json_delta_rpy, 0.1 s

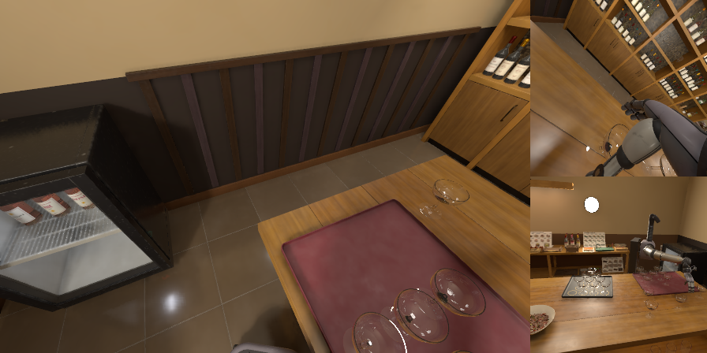R 445 -668 1082, 0 0 -100, 32 -95 0, 81, tips 13 -19 99, 18 97 100, 4 98 100, -11 98 98. Base. Camera 130 7 1498, 68 9 -72, 13 -99 0

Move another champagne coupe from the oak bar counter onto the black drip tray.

{"arm": {"position": {"x": -7.8, "y": -10.0, "z": -4.8}, "rotation": {"roll": 0.2, "pitch": 0.0, "yaw": -0.3}}}
